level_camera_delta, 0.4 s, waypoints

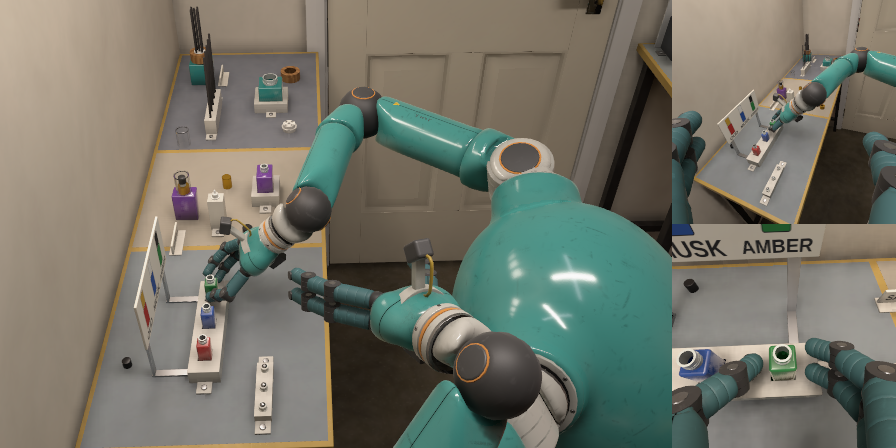R -208 884 856, -71 71 0, -3 -3 100, 34, tips 0 -26 145, 12 25 147, -12 25 147. L 28 563 559, -45 33 83, 89 17 42, 126, tips 0 75 145, 12 -74 147, -12 -74 147. Base. Camera 937, 0 66 75, 100 0 0

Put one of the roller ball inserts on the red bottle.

R500468498501499500500t500500500i500500500m500500500
